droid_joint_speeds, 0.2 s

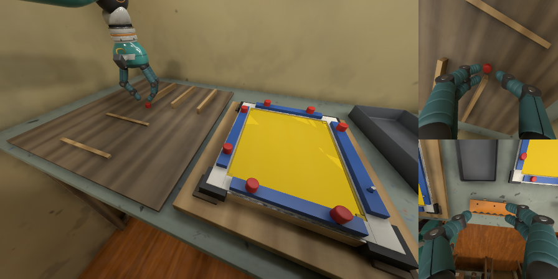R joints 87 108 -82 120 -76 79 -61, 334 -428 203, 0 0 -100, 1 -100 0, 60, tips 0 -39 145, 12 38 146, -12 38 146. L joints 72 50 -61 59 80 -84 -55, 580 316 50, 0 -1 -100, -22 98 -1, 25, tips 0 22 146, 12 -20 147, -12 -20 146. Torso joints 482. Base. Head 12 41. Camera 190 17 245, 74 15 -66, 20 -98 0

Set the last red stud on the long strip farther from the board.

[0.00, 0.00, 0.00, 0.00, 0.00, 0.00, 0.00, 0.53, 0.000, 0.000, 0.000, 0.000, 0.000, 0.000, 0.000, 0.000, 0.000, -0.08, -0.05, -0.01, -0.05, -0.04, 0.09, -0.02, 0.81, 0.000, 0.000, 0.000, 0.000, 0.000, 0.000, 0.000, 0.000, 0.000, 0.000, 0.000, 0.000, 0.00, 0.00, 0.00]
